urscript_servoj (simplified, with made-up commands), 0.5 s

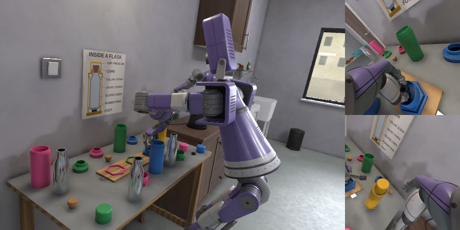R joints 120 78 -78 129 -101 71 -143, 446 -240 295, 0 0 -100, 96 29 0, 96, tips 15 -11 123, 24 105 124, 6 106 125, -10 40 66. L joints 107 13 -110 104 60 -106 156, 438 46 64, 1 0 -100, -50 -87 0, 18, tips 15 -30 124, 24 -62 125, 6 -63 124, -10 -43 56. Torso joints 432. Base. Camera -246 1052 571, 47 -85 -24, -85 -51 13
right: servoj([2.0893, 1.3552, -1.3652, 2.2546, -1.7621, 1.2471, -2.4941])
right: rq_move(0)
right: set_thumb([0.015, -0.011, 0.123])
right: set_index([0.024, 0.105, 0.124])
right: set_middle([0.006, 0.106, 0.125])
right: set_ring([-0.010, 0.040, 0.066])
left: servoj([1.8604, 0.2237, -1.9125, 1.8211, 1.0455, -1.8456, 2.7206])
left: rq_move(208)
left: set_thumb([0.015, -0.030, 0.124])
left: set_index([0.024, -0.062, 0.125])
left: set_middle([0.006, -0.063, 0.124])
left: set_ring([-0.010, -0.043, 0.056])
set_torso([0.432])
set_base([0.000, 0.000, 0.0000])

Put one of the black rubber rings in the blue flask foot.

right: servoj([2.0894, 1.3536, -1.3652, 2.2535, -1.7624, 1.2476, -2.4937])
right: set_thumb([0.015, -0.012, 0.123])
right: set_index([0.024, 0.106, 0.124])
right: set_middle([0.006, 0.105, 0.125])
left: servoj([1.8422, 0.2191, -1.9229, 1.8056, 1.0275, -1.8338, 2.7211])
left: rq_move(248)
left: set_thumb([0.015, -0.032, 0.123])
left: set_index([0.024, -0.061, 0.125])
left: set_middle([0.006, -0.061, 0.124])
left: set_ring([-0.010, -0.042, 0.056])
